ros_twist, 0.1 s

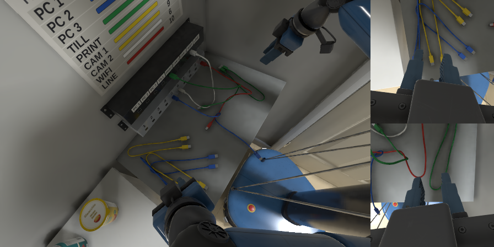R 381 -220 1023, 40 3 -91, 14 -99 3, 28. L 385 287 1056, 46 -15 -87, -31 -95 0, 28. Base. Camera 308 269 1464, 34 -29 -90, -81 -57 -13

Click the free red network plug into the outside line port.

right_twist: {linear: {x: -0.013, y: 0.144, z: -0.128}, angular: {x: -0.38, y: -0.17, z: -0.38}}
right_gripper: {position: 0.028}
left_twist: {linear: {x: 0.000, y: 0.000, z: 0.000}, angular: {x: 0.00, y: 0.00, z: 0.00}}
left_gripper: {position: 0.028}
cmd_vel: {linear: {x: 0.000, y: 0.000}, angular: {z: 0.00}}
